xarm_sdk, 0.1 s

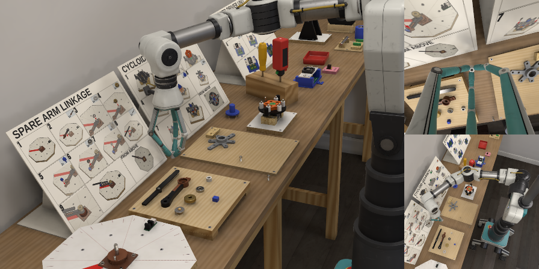R 564 182 42, 0 0 -100, -68 -73 0, 9, tips 0 -11 199, 10 6 200, -9 5 200. Camera -207 1316 770, 46 -77 -44, -87 -48 -6
arm.set_servo_cartesian([564.1, 182.0, 42.4, -179.8, -0.1, -43.0])
arm.set_gripper_position(44)
arm.move_thumb(0.0, -10.8, 199.0)
arm.move_index(10.4, 6.2, 199.7)
arm.move_middle(-8.7, 4.7, 199.6)

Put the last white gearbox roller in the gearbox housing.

arm.set_servo_cartesian([548.5, 130.1, 84.6, -180.1, 0.0, -45.5])
arm.set_gripper_position(0)
arm.move_thumb(0.0, -3.8, 196.8)
arm.move_index(0.5, 0.2, 195.8)
arm.move_middle(1.7, -0.7, 195.3)
